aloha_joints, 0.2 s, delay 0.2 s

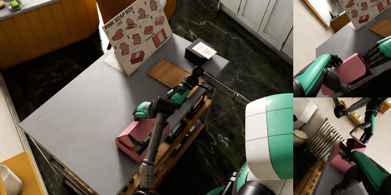R joints 34 30 -8 89 90 -85 -74, 525 -170 798, 13 39 -91, 5 92 40, 96, tips 15 -12 123, 21 102 125, 4 106 125, -13 107 122, -28 105 102. L joints 77 17 -57 100 41 -101 61, 537 -21 914, -12 -6 -99, -99 3 12, 77, tips 14 -1 125, 21 -93 125, 4 -93 125, -13 -93 122, -27 -92 108. Torso joints 178. Base. Camera 172 475 1904, 36 -47 -81, -80 -60 -1
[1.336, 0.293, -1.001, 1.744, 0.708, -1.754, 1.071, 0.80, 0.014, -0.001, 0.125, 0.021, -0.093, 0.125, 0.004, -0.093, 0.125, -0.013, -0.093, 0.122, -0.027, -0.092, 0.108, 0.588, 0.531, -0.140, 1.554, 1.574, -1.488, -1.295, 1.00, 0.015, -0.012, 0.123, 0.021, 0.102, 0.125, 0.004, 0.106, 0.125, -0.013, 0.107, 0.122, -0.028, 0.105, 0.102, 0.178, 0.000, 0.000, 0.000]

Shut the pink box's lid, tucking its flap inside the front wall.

[1.303, 0.314, -1.021, 1.798, 0.677, -1.746, 1.098, 0.78, 0.015, -0.001, 0.125, 0.021, -0.091, 0.126, 0.004, -0.091, 0.126, -0.013, -0.092, 0.121, -0.027, -0.094, 0.107, 0.597, 0.534, -0.171, 1.547, 1.530, -1.487, -1.286, 0.90, 0.015, -0.012, 0.123, 0.023, 0.091, 0.127, 0.003, 0.092, 0.127, -0.012, 0.107, 0.121, -0.028, 0.104, 0.102, 0.178, 0.000, 0.000, 0.000]
